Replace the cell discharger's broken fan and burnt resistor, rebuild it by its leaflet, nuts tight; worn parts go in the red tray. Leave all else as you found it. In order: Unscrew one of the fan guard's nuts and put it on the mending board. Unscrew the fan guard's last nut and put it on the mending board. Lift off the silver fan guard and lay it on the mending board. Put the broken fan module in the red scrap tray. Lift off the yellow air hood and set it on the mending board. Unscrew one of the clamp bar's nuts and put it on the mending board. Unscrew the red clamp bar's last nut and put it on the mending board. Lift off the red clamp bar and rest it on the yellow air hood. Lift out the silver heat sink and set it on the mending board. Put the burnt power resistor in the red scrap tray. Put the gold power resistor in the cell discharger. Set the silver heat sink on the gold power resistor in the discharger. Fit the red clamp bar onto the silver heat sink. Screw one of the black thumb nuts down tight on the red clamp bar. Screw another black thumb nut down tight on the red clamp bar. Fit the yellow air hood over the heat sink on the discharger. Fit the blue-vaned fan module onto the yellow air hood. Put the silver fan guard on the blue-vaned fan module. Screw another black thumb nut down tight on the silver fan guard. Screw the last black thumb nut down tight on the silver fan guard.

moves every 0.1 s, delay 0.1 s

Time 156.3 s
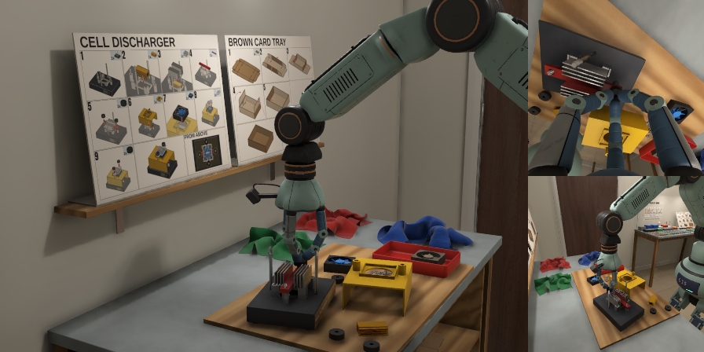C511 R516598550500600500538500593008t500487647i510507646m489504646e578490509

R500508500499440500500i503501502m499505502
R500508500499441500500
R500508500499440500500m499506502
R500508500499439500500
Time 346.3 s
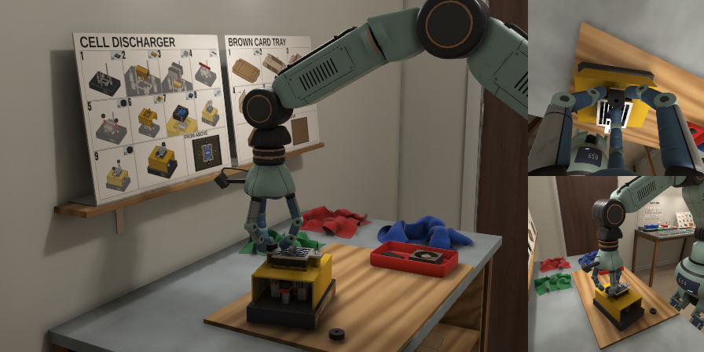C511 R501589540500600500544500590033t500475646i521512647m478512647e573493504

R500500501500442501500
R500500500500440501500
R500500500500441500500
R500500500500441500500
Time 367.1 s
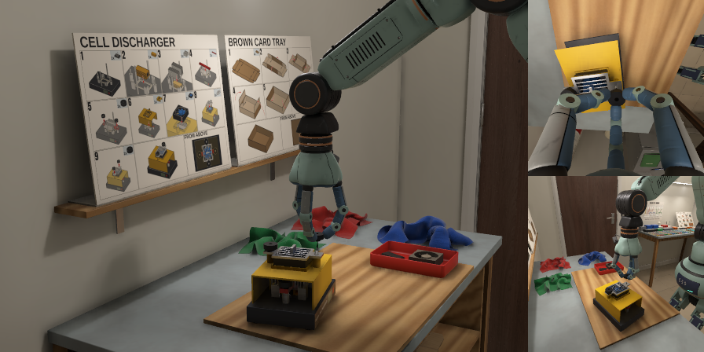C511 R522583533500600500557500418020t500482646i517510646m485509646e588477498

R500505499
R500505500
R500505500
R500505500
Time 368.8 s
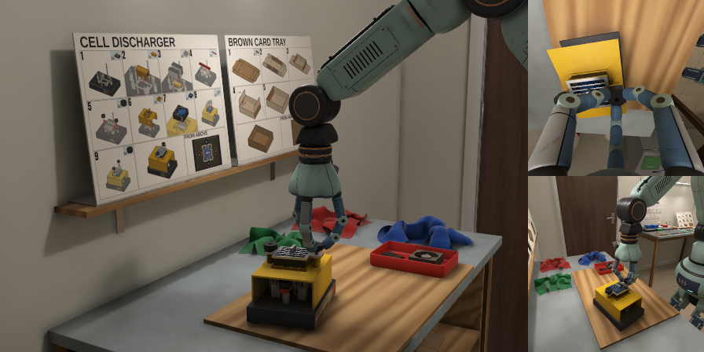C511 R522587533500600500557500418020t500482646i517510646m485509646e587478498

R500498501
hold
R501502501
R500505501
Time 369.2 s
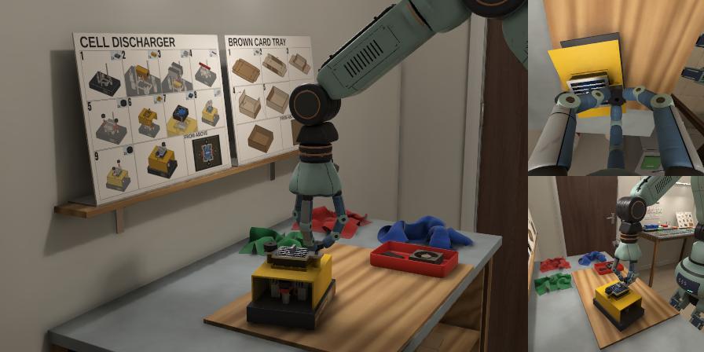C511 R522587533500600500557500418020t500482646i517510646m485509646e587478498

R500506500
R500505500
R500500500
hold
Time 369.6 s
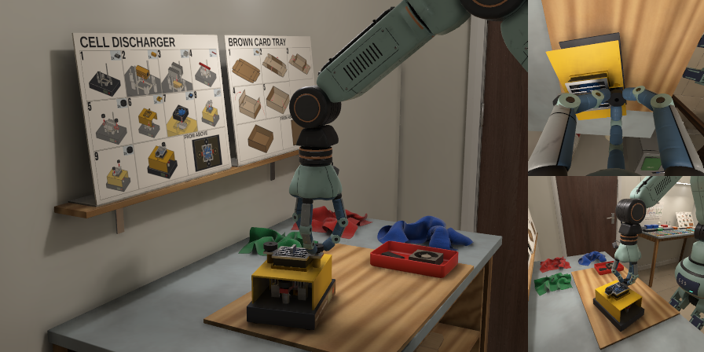C511 R522588533500600500557500418020t500482646i517510646m485509646e587479499

hold
Ri484491491m515494492
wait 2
R500500500500524500500
R500500501500548500500t500512495i482490490m517493491
R500501501500556500500t500512494i481490489m517492491
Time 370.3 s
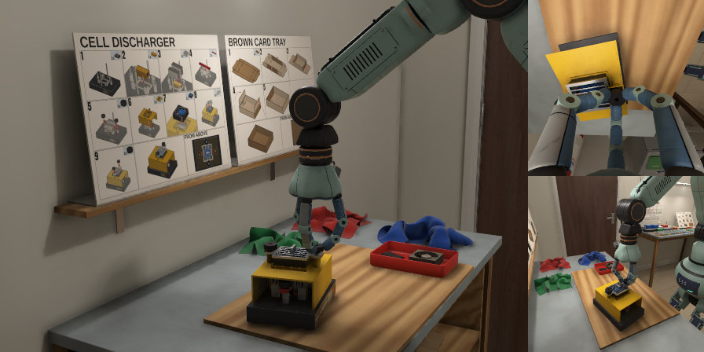C511 R522588533500600500536500407020t500482646i517509646m486509646e587479499

R500500501500558500500
R500500501500558499500
R500501501500557499500
R500500501500558500500
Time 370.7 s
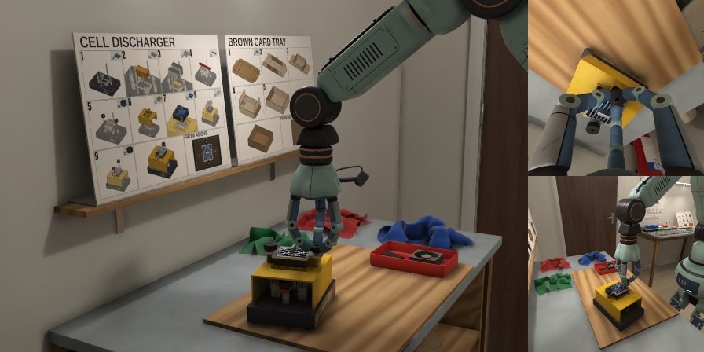C511 R522588534500600500453500412020t500483645i517510646m486509646e587479499

R501500501500557500500
R501500501500558500500
R500500501501557499500
R500500500501558499500
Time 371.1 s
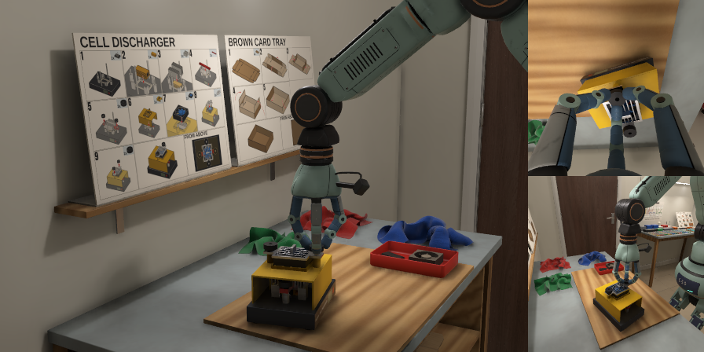C511 R522588534500600500406500467020t500483645i517509646m486510646e587479499

R501500500500558500500
R501500500500557500500
R501500500500557500500t501512494i480492489m515491491
R500500500500558500500
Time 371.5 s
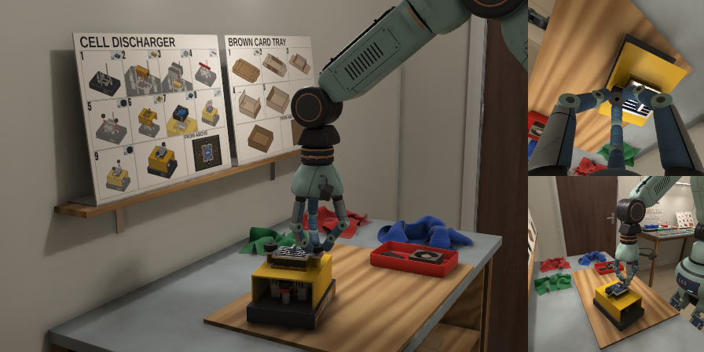C511 R523588534500600500420500559020t500482645i517509646m486509646e587478499

R500500500500557499500
R501500500500557499500
R501500500501557500500
R501500500501558500500
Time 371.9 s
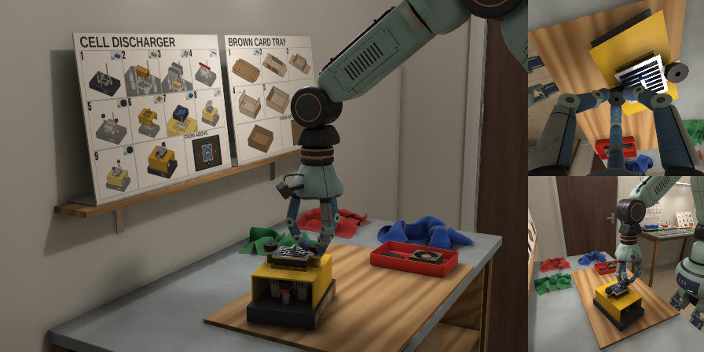C511 R523588533500600499481501598020t500482646i517509645m486508646e587478499

R500500500500558500500
R500500500500557499500
R500500500500558499500
R500500500501558500500
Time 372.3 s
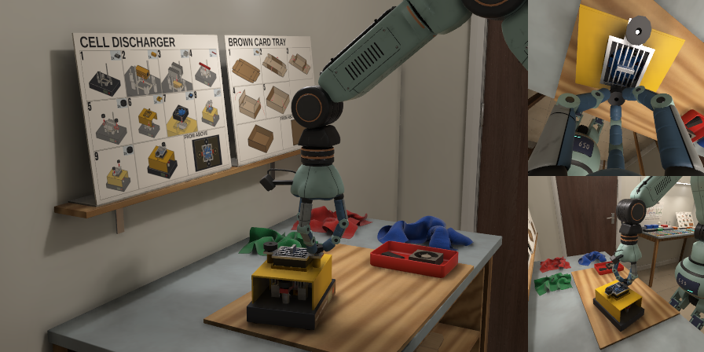C511 R523588533500600500570500571020t500482646i516509645m486508646e587478499

R500500500501558500500t501510496i485493493m513495494
R500500500500558499500t500503499i495498498m505498498
R500500500500553499500t500499500i501500500m499501500
R500501500500534500500t500497500i503502500m497501500
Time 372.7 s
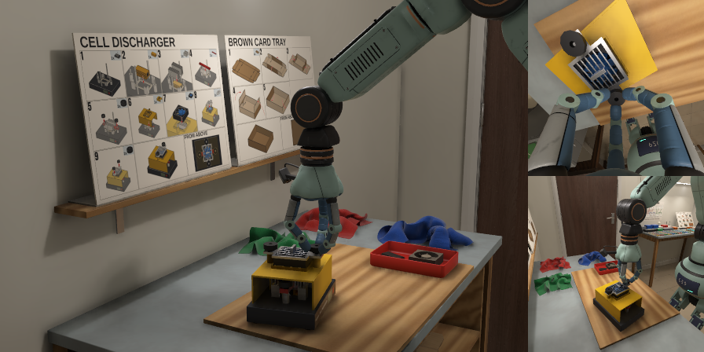C511 R522588533500600500600500494021t500481646i517509646m485508646e587479499

R500501500500509500500t500496500i504502500m497502500
R500501501500478500500
R500501502500453500500i500501500m498501500
R500501502500441500500t500499500i500501500m497502500
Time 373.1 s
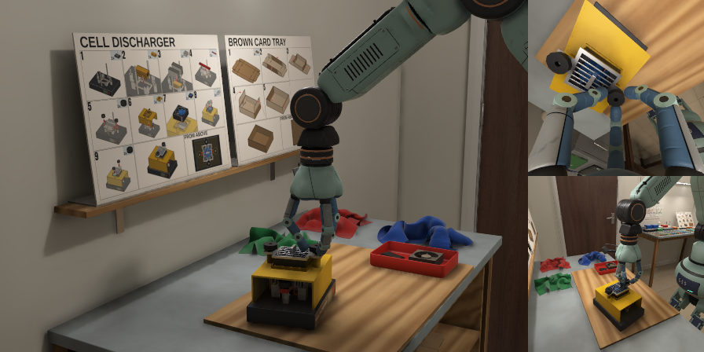C511 R522588533500600500600500498029t500477646i521511646m482510646e587479499

R500501501500439501500t500499500i500501500m497502500
R500500500499441501500t500499500i501501500
R500500500500441500500t500499500
R500500500500441500500t500499500i501500500
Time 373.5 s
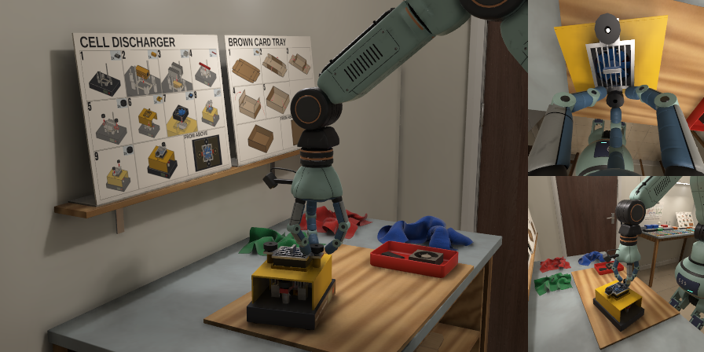C511 R522589534500600500564500577032t500476646i521512646m479512646e587479499

R500500499499441500500i501500501
R500500500499441500500
R500500500500441501500
R500500500500439501500
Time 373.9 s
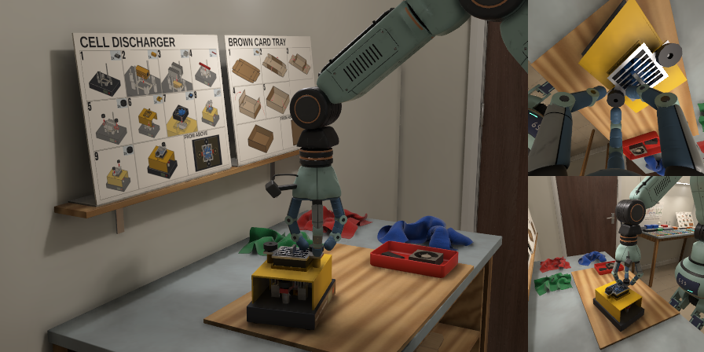C511 R522589534500600500481500598034t500475646i522513647m479512646e587479499

R500500500500440500500
R500500500499440500500
R500500500499441500500
R500500500500440500500
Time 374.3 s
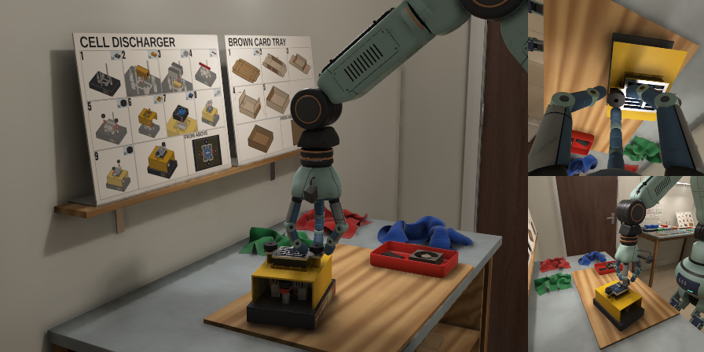C511 R522589534500600500412500547034t500475646i522513647m479512646e587479499

R500500500500440500500
R500500500500441500500
R500500500499440500500
R500500500499440501500
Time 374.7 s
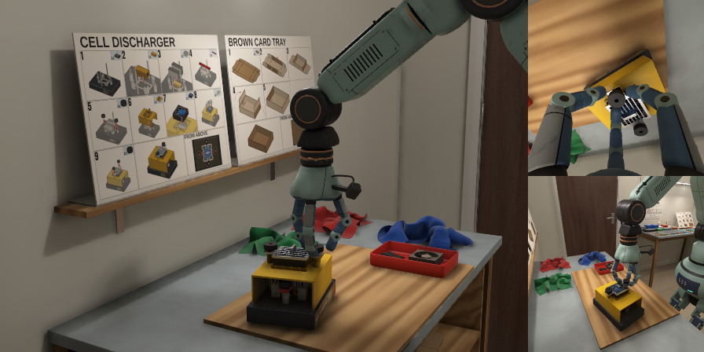C511 R522589534500600500408500460034t500475646i522513647m479512646e587479499

R500500500500440501500
R500500500500441500500
R500500500500441500500
R500500500500440500500
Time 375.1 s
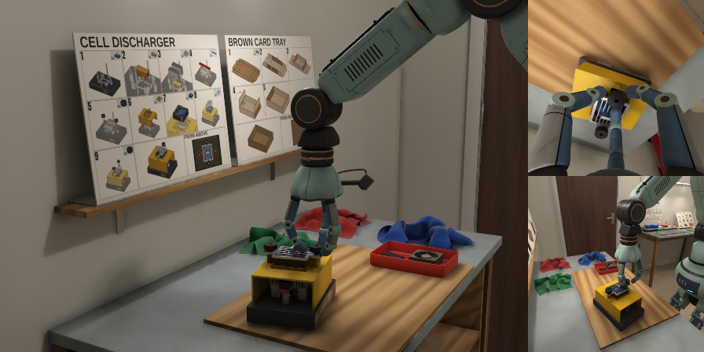C511 R522589534500600500473500404034t500475646i522513647m479512646e587479499

R500500500500440501500t500504500i495497500m504498500
R500500500500440501500
R500500500500443500500t500504500m504498500
R500500500500465500500t500504500i496498499m504498500
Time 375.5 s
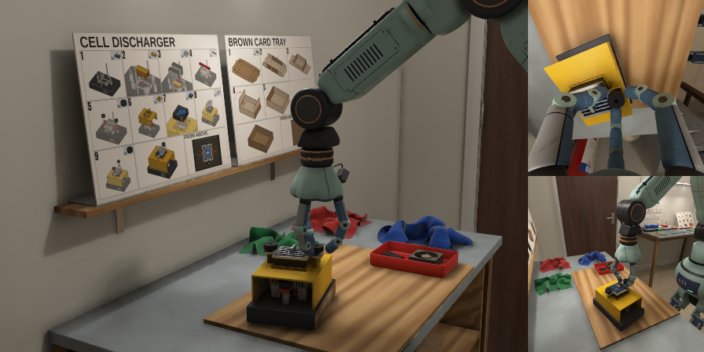C511 R522589534500600500559500419027t500478646i518510647m481511646e587479499

R500500500500488500500t500504501i497498500m500501500
Rt500501499i496498498m503498498
Rt500506497i490494495m511494495
R500500500500505500500t500509495i487492493m515492493
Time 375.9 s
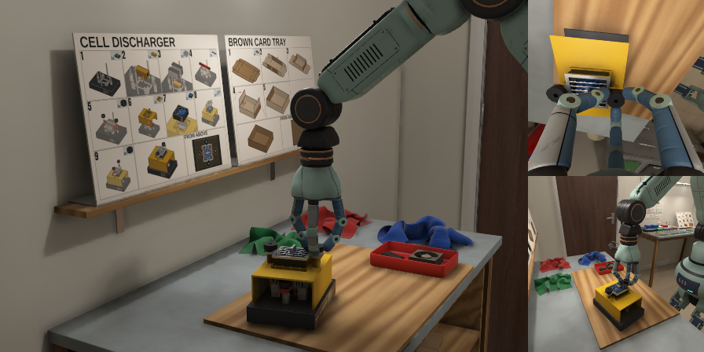C511 R522589534500600500574500433023t500481646i516510647m482510646e587479499

R500500500500525500500m513493494
R500500500500547500500t500508496
R500500500500557500500t500509496i487493493m512492493
R500499500500559500500t500510495i485492492m514491492
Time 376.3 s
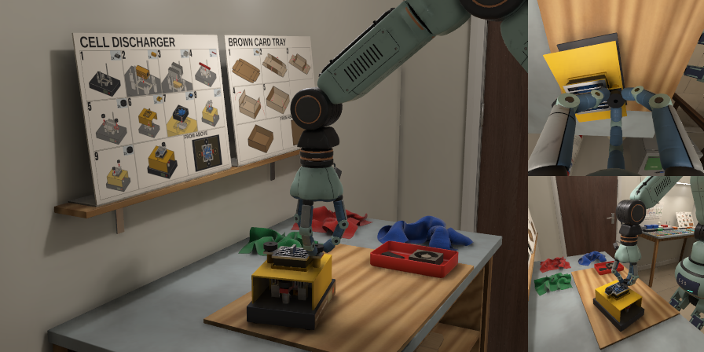C511 R522589533500600500535500406021t500482646i516508646m484510646e587479499

R500499500500559499500t500511494i483491490m516490491
R500500500500560499500t500512494i482491490m516489491
R500500500500561500500
R500499500500560500500
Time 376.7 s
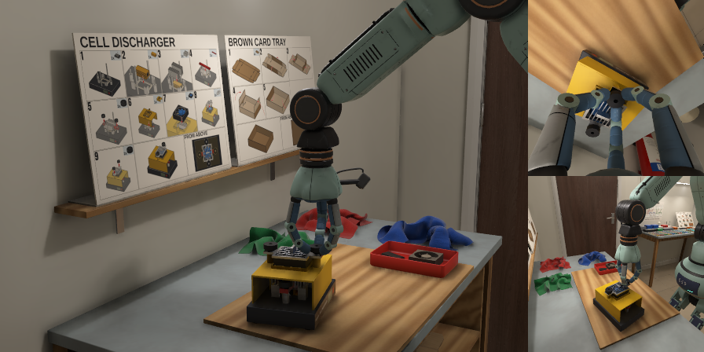C511 R522589533500600500449500414020t500482645i515508646m484509646e587479499

R500499500500560499500
R500499500500559499500
R501499500501560500500
R501499500501559500500
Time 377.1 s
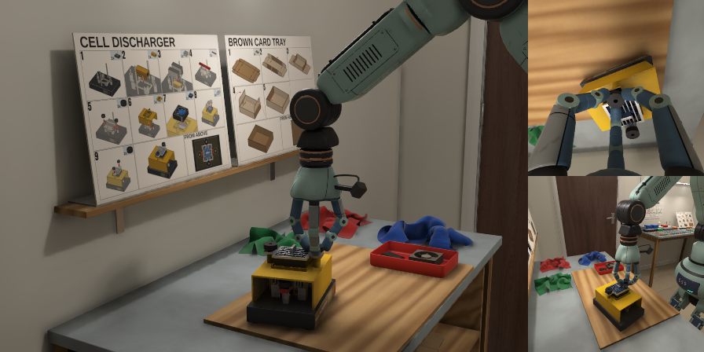C511 R522589533500600500403500475020t500482645i515508646m484509646e587479499

R501499500500560499500
R501500500500559499500
R501500500500559500500
R501499500500560500500
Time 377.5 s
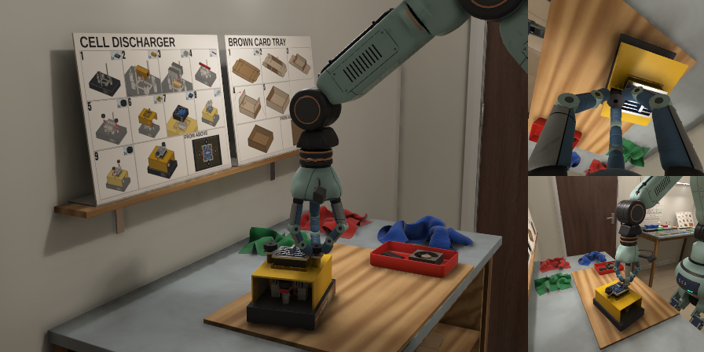C511 R522589533500600500427500568020t500482645i515509646m484509646e587479499

R501499500500560500500
R500500499500560500500
R501499499500559499500
R501499499500561499500
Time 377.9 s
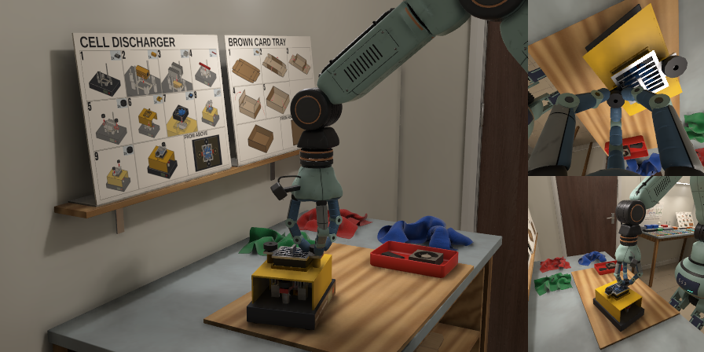C511 R522589534500600500507500600020t500482645i515509646m484509646e587479499

R500500499501560500500
R500499499501559500500
R500499499500559500500
R500500500500561500500t500509496i486493493m512491494
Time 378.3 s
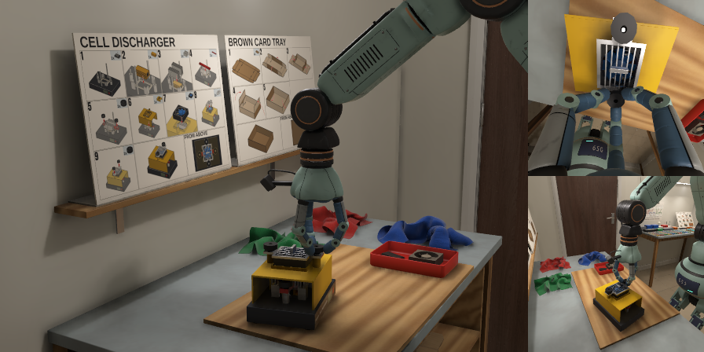C511 R522589533500600500575500566020t500482645i516508646m484509646e587479499

R500499500500559500500t500503499i495498498m504497498
R500499499500556499500t500499500i501501500m499501500
R500500499500535499500t500497500i503502500m498502500
R500500500500509500500t500496500i503502500m497502500
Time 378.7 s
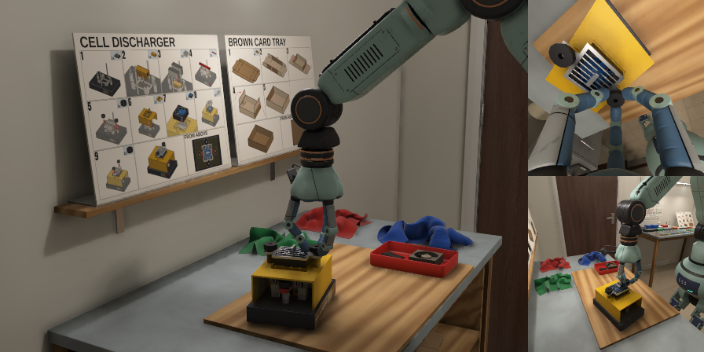C511 R522589533500600500598500479024t500480646i517509646m483510646e587479499

R500500500500477501500
R500500500500453500500t500499500i503502500m497501500
R500500500500443500500t500499500m498501500
R500500500500440500500t500499500i502502500m498501500
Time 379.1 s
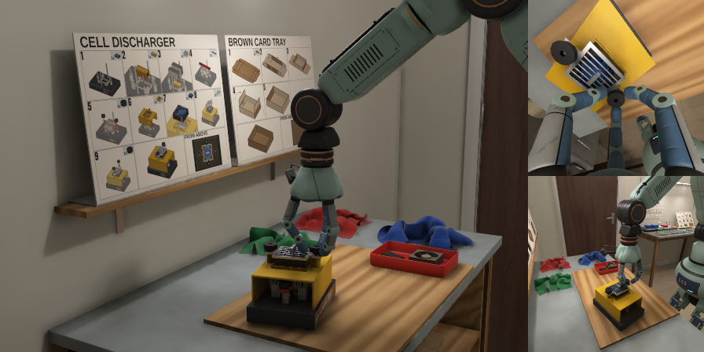C511 R522589533500600500600500509030t500477646i520511646m480512646e587479499

R500500500499440501500t500498500
R500500500499440500500
R500500501500440500500t500499500
R500500500500441501500t500499501
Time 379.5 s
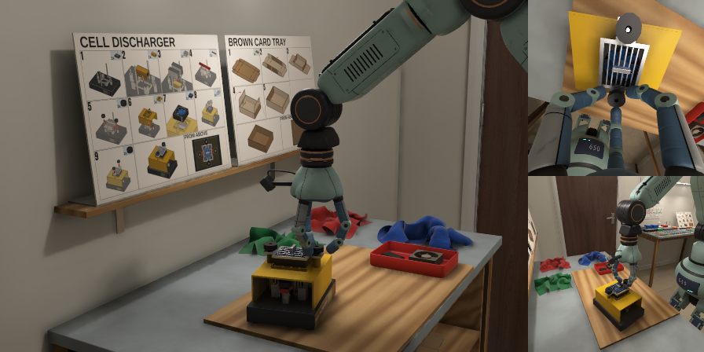C511 R522589533500600500546500589034t500475646i521513646m478512646e587479499

R500500500499439501500
R500500500499441500500
R500500500500441500500
R500500500500440500500
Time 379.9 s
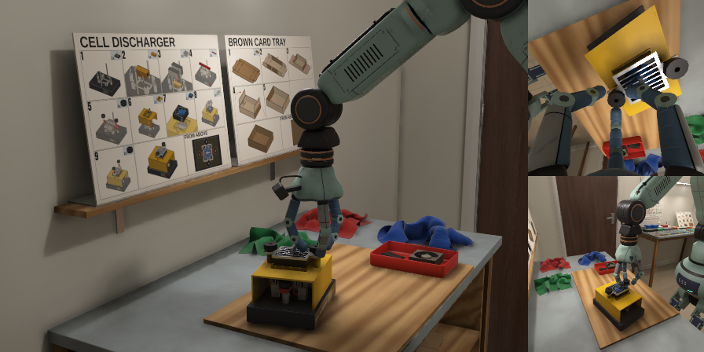C511 R522589533500600500459500591034t500474647i522513646m478513646e587479499

R500500500500440500500
R500500500499439500500
R500500500499440500500
R500500500500441501500
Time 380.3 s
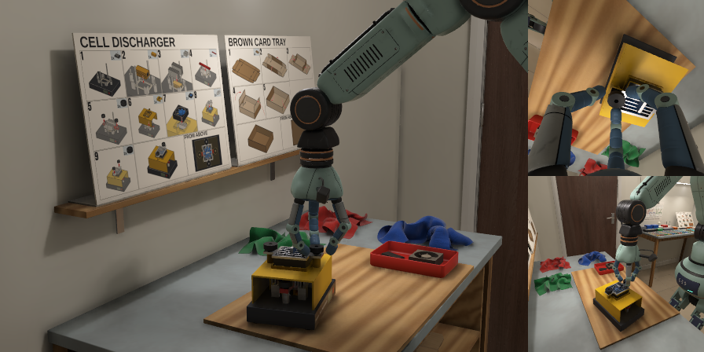C511 R522589533500600500406500535034t500474647i522513646m478513646e587479499

R500500500500441501500
R500500500500441500500
R500500500500440500500
R500500500500441500500
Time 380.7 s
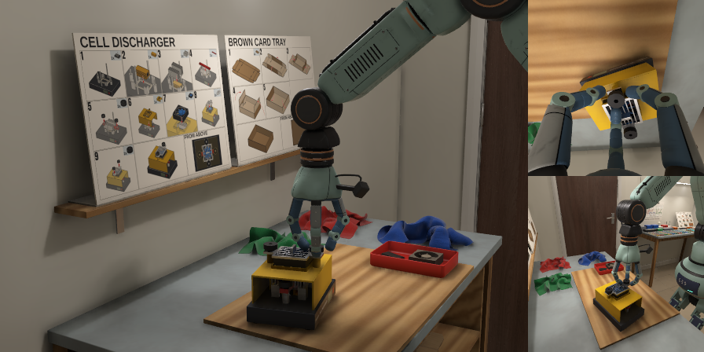C511 R522589533500600500420500440034t500474647i522513646m478513646e587479499

R500500500500441500500
R500500500499440500500
R500500500499439500500
R500500500500439501500t500505500i496498500m504498500
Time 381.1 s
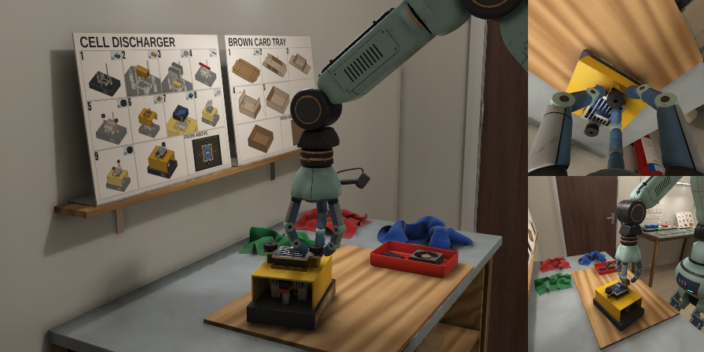C511 R522589533500600500484500401034t500474647i522513646m478513646e587479499

R500500500500440501500
R500500500500444500500t500505500i496498500
R500500500500465500500t500505500i496497500m504498500
Rt500502500i499499500m501499500
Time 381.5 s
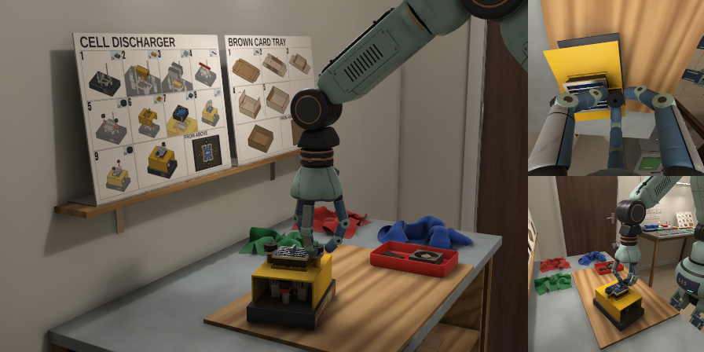C511 R522589533500600500571500429026t500479647i518511646m482511646e587479499

Rt500505498i495497498m505497498
Rt500509495i489493494m511494494
R500500500500504500500t500513493i484490491m516491491
R500500500500525500500
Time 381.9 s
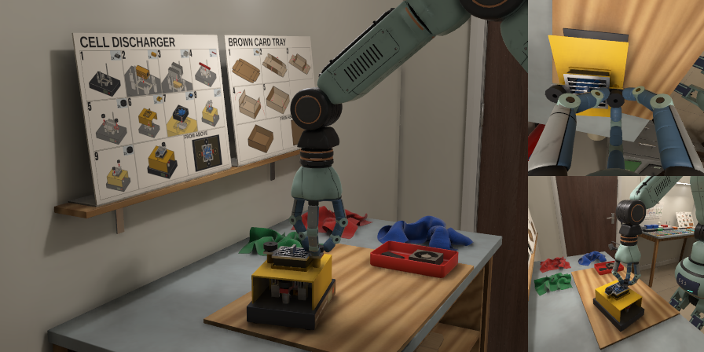C511 R522589533500600500574500432022t500481646i516510646m484510646e587479499

R500499500500547500500t500510496i489493494m511493495
R500499500500557500500i488493494
R500499500500559500500t500511495i486492492m512490493
R500500500500560499500t500513494i484491491m514489491
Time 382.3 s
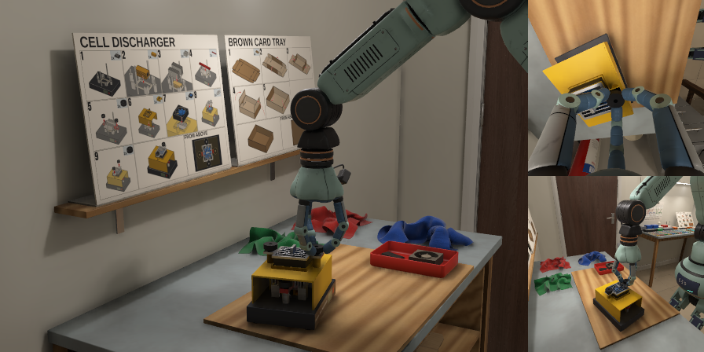C511 R522589533500600500513500401020t500482646i516509646m485510646e587479499

R500500500500560499500t500514493
R500499500500559499500m515489491
R500499500501560500500
R500500500501560500500
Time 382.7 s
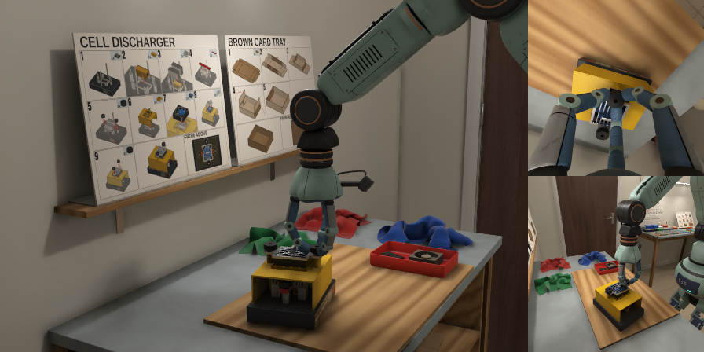C511 R522589533500600500432500427020t500482646i515509646m485510645e587479499

R501499500500561500500
R501499500500560499500
R501500500500559499500
R501499500500559500500i484490491m514488491
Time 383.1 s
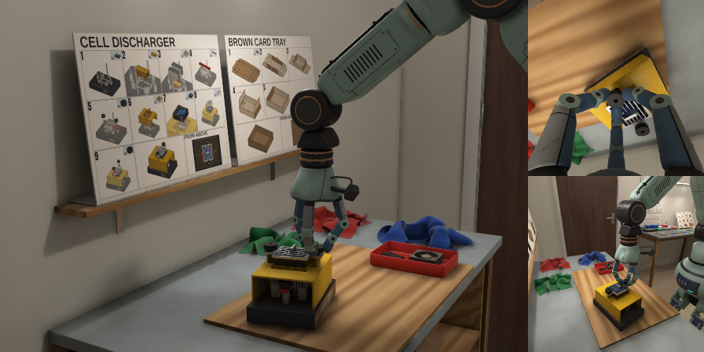C511 R522589533500600500400500497020t500482646i515509646m485510645e586479499

R501499500500561500500
R501499500500561500500
R501499499500560500500
R501499499500559499500
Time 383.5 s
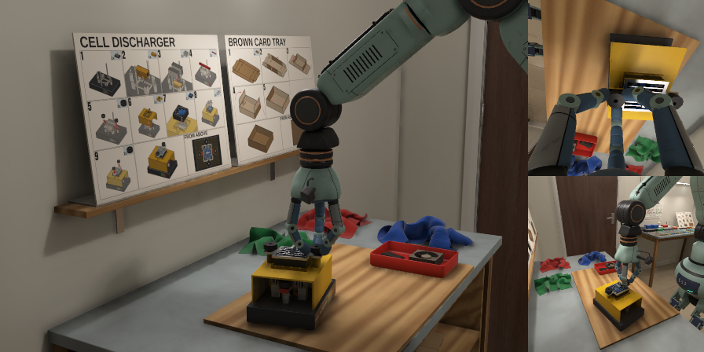C511 R522589534500600500444500583020t500482646i515509646m485510645e587479499

R500499499500559499500
R500500499501561500500
R500499499501560500500
R500499499500560500500
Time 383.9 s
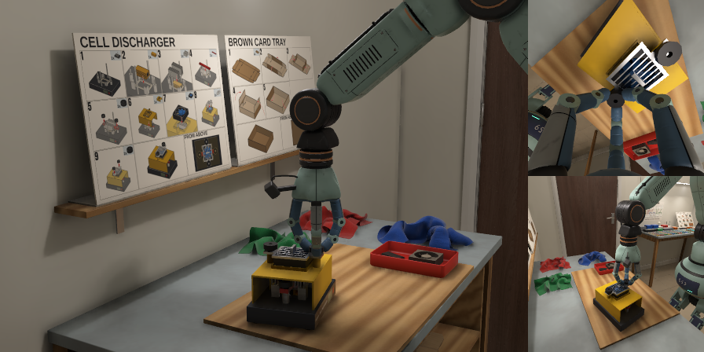C511 R522589534500600500518500598020t500482646i515509646m485510645e587479499

R500500499500559500500i484490490m513487491
R500499499500559500500
R500499499500559499500t500510495i488492493m510490493
R500499499500559499500t500504498i496497498m504497498
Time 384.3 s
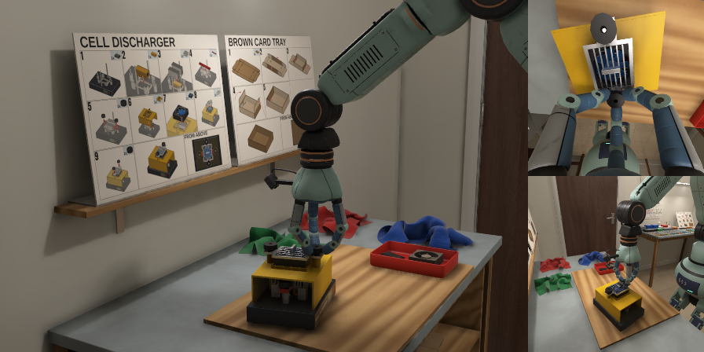C511 R522589534500600500593500538020t500482646i515509646m485509645e587479499

R500499499500557500500t500499500i501501500m499501500
R499499500500536500500t500497500i502502500m497502500
R500500500500508500500t500496500i503503500m496502500
R500500500500477500500
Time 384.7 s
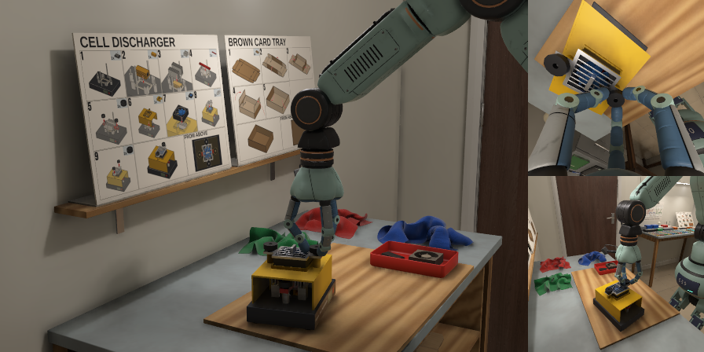C511 R522589533500600500597500475025t500479646i518510646m483511646e587479499

R500500500500453500500i503501500
R500500500500442500500t500498500i502501500m498501500
R500500500500440501500i502501501m497500501
R500500500500441501500
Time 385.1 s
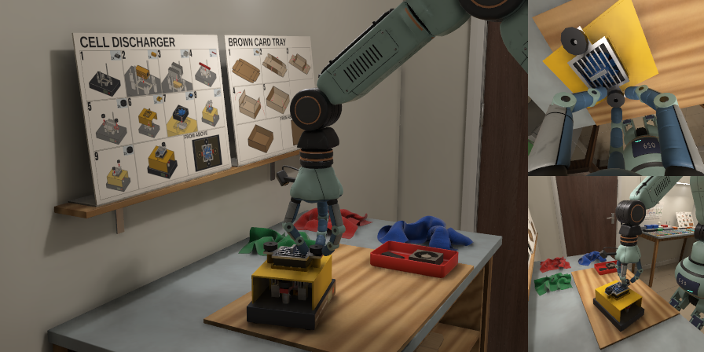C511 R522589533500600500591500542031t500476646i520512646m480513646e587479499

R500500500500441500500m498500501
R500500500499439500500i501500500
R500500500499440500500
R500500500500442500500t500499500
